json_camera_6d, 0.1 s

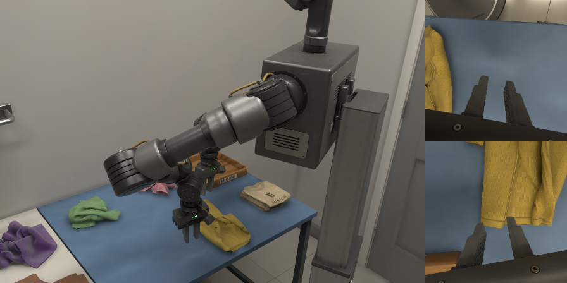R -25 199 1686, -7 92 39, -64 25 -72, 31. L -70 313 1367, -3 85 53, -87 24 -43, 24. Base. Camera 1755, 4 -91 -41
{"right": {"position": [-0.025, 0.199, 1.686], "rotation": [0.762, 0.299, -0.574, -0.644, 0.254, -0.722], "gripper": 0.031}, "left": {"position": [-0.070, 0.313, 1.367], "rotation": [0.496, 0.468, -0.731, -0.868, 0.243, -0.434], "gripper": 0.024}, "base": [0.000, 0.000, 0.000]}

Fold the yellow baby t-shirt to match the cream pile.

{"right": {"position": [-0.033, 0.209, 1.691], "rotation": [0.721, 0.308, -0.620, -0.691, 0.258, -0.675], "gripper": 0.031}, "left": {"position": [-0.070, 0.313, 1.367], "rotation": [0.496, 0.469, -0.731, -0.868, 0.243, -0.433], "gripper": 0.024}, "base": [0.000, 0.000, 0.000]}
